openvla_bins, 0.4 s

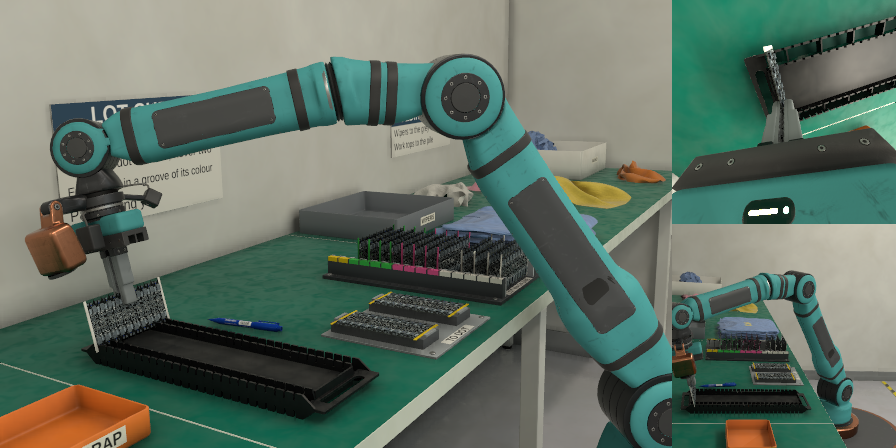R -313 106 1128, 23 97 7, 81 -16 -56, 4. Camera 407, -3 -98 -20

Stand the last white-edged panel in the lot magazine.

136 80 122 145 122 155 0
